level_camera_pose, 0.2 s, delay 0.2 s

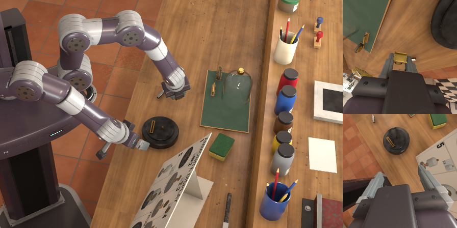R -42 1432 1097, 32 82 48, 83 0 -56, 94. L 116 1509 1381, 13 89 43, -92 27 -27, 32. Base. Camera 1604, 5 76 65, 100 -6 0
R490858524532582548583500444094 L529877595513589543408527473032 B500500500

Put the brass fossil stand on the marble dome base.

L525875588517595527418529450000
